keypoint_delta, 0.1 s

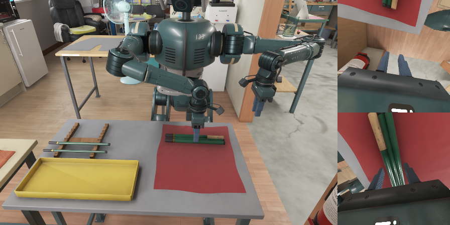R 115 558 692, 1 100 1, -6 1 -100, 54. L 356 460 720, 0 100 1, 7 -1 100, 26. Base. Camera 595, 0 55 84, 100 0 0

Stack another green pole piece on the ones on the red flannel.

R467464493499500500499500500 L500500500 B500500500
